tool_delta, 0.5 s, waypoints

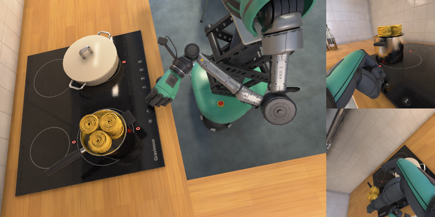R -136 289 547, -20 16 -97, -93 28 24, 96, tips 15 -12 123, 21 106 124, 4 106 125, -13 107 122, -28 104 102. L -135 670 305, -68 69 -24, 17 46 87, 0, tips 21 -44 80, 17 -47 124, 6 -44 75, -10 -40 66, -22 -39 60. Camera 1619, -11 92 37, 99 12 0

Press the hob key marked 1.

R500500500 L527567508500500500500t500500500i500499500m500500500r500500500l500500500
